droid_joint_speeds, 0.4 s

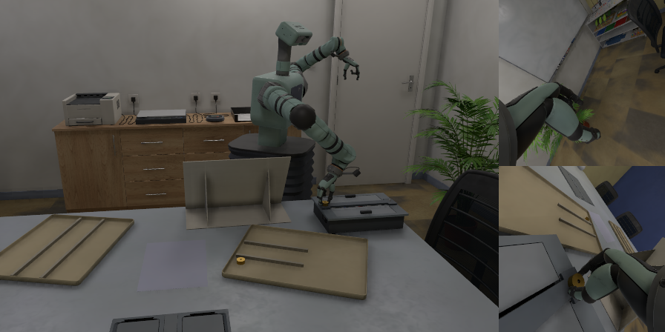R joints 69 67 -101 110 -138 109 -28, 325 -361 91, -1 0 -100, -59 -81 0, 12, tips 13 22 104, 13 56 105, 6 37 57. L joints -59 81 97 121 137 -100 46, 262 463 489, 0 0 -100, -100 0 0, 34, tips 12 -7 105, 12 -72 105, 5 -37 62. Torso joints 297. Base. Camera 632 -1883 742, -36 88 -31, 92 38 0

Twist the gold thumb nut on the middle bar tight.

[-0.43, 0.08, 0.66, -0.55, 0.87, -0.01, 0.89, 1.00, 0.000, 0.000, 0.000, 0.000, 0.000, 0.000, 0.000, 0.000, -0.008, 0.00, 0.00, 0.00, 0.00, 0.00, 0.00, 0.00, 0.58, 0.000, 0.000, 0.000, 0.000, 0.000, 0.000, 0.000, 0.000, 0.000, 0.000, 0.000, 0.000, 0.000]
